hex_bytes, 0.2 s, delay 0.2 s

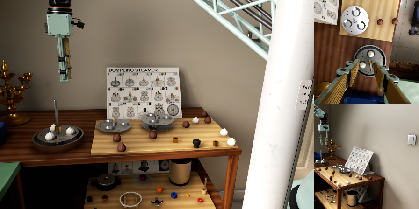R -376 241 1063, 0 100 0, 15 0 -99, 46. Camera 546, 1 32 95, 100 -3 0

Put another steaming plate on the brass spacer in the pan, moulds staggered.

9BF74494F7F08046F9BD1
